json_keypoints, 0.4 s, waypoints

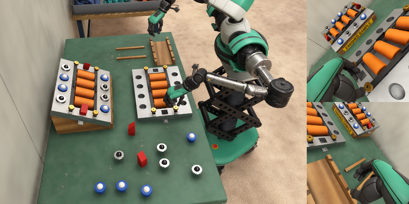R 459 -248 134, 1 0 -100, 89 46 0, 27, tips 15 26 124, 24 68 125, 6 68 126, -10 40 66, -21 39 59. L 443 336 85, 2 1 -100, -98 22 -2, 24, tips 15 -25 124, 23 -64 125, 6 -64 125, -10 -42 56, -22 -41 51. Base. Camera 657 1311 1061, -8 -71 -70, -99 12 0
{"right": {"points": [457.9, -247.7, 253.7, 437.9, -259.0, 133.6, 479.3, -237.4, 133.7], "thumb": [15.2, 26.3, 124.5], "index": [23.8, 67.8, 125.3], "middle": [6.2, 68.0, 125.6], "ring": [-10.1, 40.2, 65.8], "little": [-21.3, 38.8, 59.5]}, "left": {"points": [441.2, 334.5, 204.6, 422.0, 340.5, 84.3, 464.9, 331.0, 84.9], "thumb": [14.6, -24.9, 124.5], "index": [23.3, -63.7, 125.4], "middle": [6.2, -64.0, 125.0], "ring": [-10.1, -41.5, 56.4], "little": [-21.8, -41.4, 50.8]}, "base": [0.0, 0.0, 0.000]}

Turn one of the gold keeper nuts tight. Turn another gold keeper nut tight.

{"right": {"points": [453.9, -187.5, 240.0, 443.1, -209.5, 120.2, 464.3, -167.3, 119.9], "thumb": [15.3, 26.2, 124.4], "index": [23.8, 68.0, 125.3], "middle": [6.8, 67.8, 125.6], "ring": [-10.2, 40.2, 66.0], "little": [-20.9, 38.9, 59.5]}, "left": {"points": [503.1, 351.8, 213.2, 481.7, 345.3, 93.0, 526.9, 357.4, 93.4], "thumb": [15.3, -25.2, 124.5], "index": [23.9, -67.0, 125.4], "middle": [6.2, -67.9, 124.9], "ring": [-10.0, -40.2, 64.5], "little": [-21.8, -39.4, 55.8]}, "base": [0.0, 0.2, 0.000]}
